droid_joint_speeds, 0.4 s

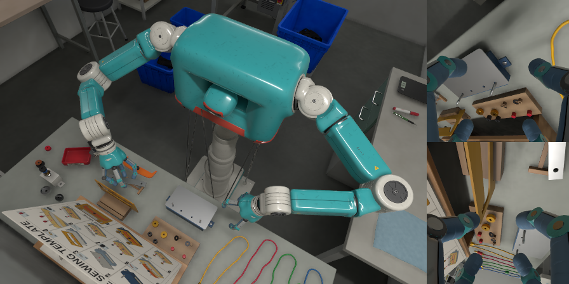R joints 40 48 -37 108 72 -75 -88, 468 -174 1008, 20 47 -86, -78 61 15, 50, tips 0 -32 123, 32 0 123, 0 31 123, -32 0 123. L joints 49 71 -58 126 85 -62 -20, 367 216 1002, 7 -40 -91, -15 90 -41, 79, tips 0 46 124, 46 0 123, 0 -46 123, -46 0 123. Torso joints 554. Base. Camera 680 231 1855, -51 -22 -83, -49 87 8

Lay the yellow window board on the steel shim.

[0.27, -0.17, -0.10, -0.78, 0.34, -0.30, -0.27, 0.60, 0.000, 0.000, 0.000, 0.000, 0.000, 0.000, 0.000, 0.000, 0.000, 0.000, 0.000, 0.000, 0.00, 0.00, 0.00, 0.01, 0.00, 0.00, 0.01, 0.37, 0.000, 0.000, 0.000, 0.000, 0.000, 0.000, 0.000, 0.000, 0.000, 0.000, 0.000, 0.000, 0.000, 0.000, 0.000, 0.000]
